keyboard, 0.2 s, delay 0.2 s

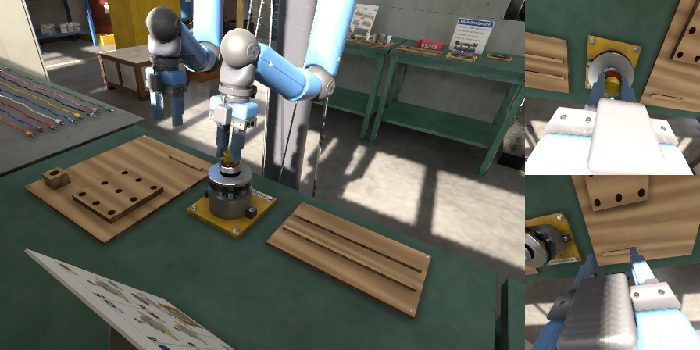R -231 348 781, -3 99 -14, -84 5 54, 60. L -57 361 629, -9 99 -15, -84 1 54, 28. Base. Camera 516, 3 55 83, 100 -5 0

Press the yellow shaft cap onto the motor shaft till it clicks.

L> f3 z15
